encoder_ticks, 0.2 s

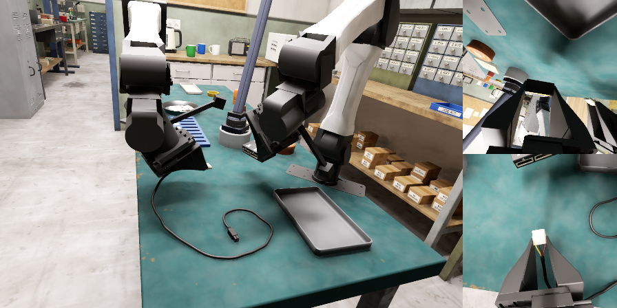R joints 42 45 66 78 63 69, 289 56 62, -41 25 -88, 50 87 1, 22. L joints 17 -7 125 82 48 -102, 191 175 85, -44 -56 -70, 88 -43 -21, 44. Camera 759 334 346, -83 -37 -42, -45 89 11
2522,2555,2798,2941,2765,2835,22,2241,1970,3472,2980,2598,888,44

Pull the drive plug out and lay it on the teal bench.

2548,2607,2764,2910,2729,2873,12,2209,1945,3493,2968,2600,897,34
